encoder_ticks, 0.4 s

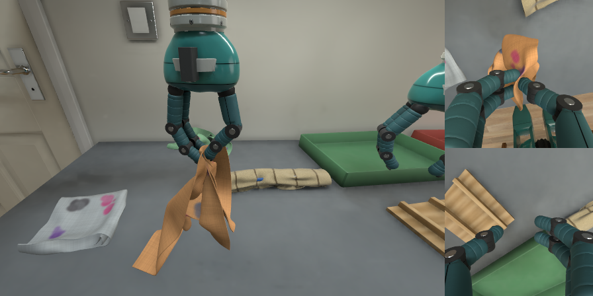R joints 108 72 -119 102 106 -57 -20, 452 -312 132, 0 1 -100, 49 87 1, 39, tips 0 -29 145, 12 28 146, -12 28 146. L joints 98 38 -85 96 -85 79 -27, 434 25 163, 0 0 -100, -25 -97 0, 0, tips 0 7 143, 12 -7 145, -12 -7 145. Torso joints 486. Base. Head 0 28. Camera 199 0 291, 88 0 -47, 0 -100 0
3276,2868,693,3206,3259,1398,1816,39,0,-29,145,12,28,146,-12,28,146,3164,2477,1083,3137,1085,2944,1738,0,0,7,143,12,-7,145,-12,-7,145,486,0,0,2048,2048,2365

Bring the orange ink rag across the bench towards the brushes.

3280,2880,687,3203,3264,1395,1799,40,0,-29,146,12,28,146,-12,28,146,3155,2421,1072,3104,1066,2929,1760,0,0,-8,135,12,4,139,-12,6,139,486,0,0,2048,2048,2365
